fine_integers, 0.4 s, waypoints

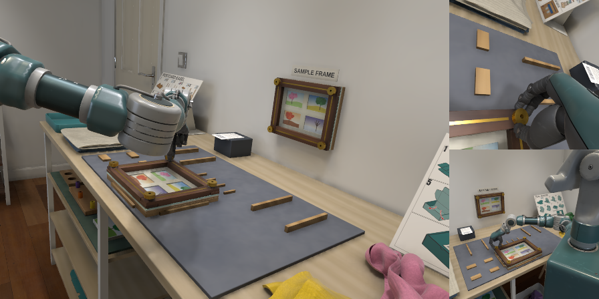R 597 -233 863, 1 1 -100, 84 55 1, 15, tips 12 32 124, 25 62 125, 5 62 125, -10 43 56, -22 42 51. Base. Camera -231 -837 1188, 86 43 -27, 47 -88 10
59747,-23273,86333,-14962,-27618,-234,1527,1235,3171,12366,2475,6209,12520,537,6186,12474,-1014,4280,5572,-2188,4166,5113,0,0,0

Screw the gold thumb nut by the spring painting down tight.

59754,-23313,86378,-16922,-26484,-110,20,1974,5275,11656,2156,4941,12032,526,5278,12088,-1027,4306,5533,-2138,4108,5184,-6,-3,2
